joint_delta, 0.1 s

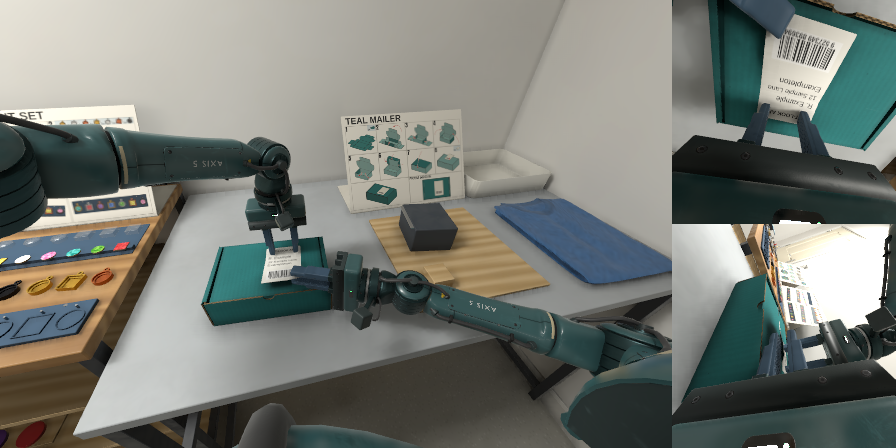R joints 30 48 -57 115 -50 9 13, 439 -20 95, 42 91 -2, 4 1 100, 11. L joints 107 3 -119 66 -63 72 51, 535 4 87, 2 0 -100, 6 100 0, 40. Torso joints 319. Base. Camera 112 -19 461, 78 -18 -60, -22 -97 0

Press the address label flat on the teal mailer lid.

R461516539512514520484501 L488498497492501497494499 T499 B500500500
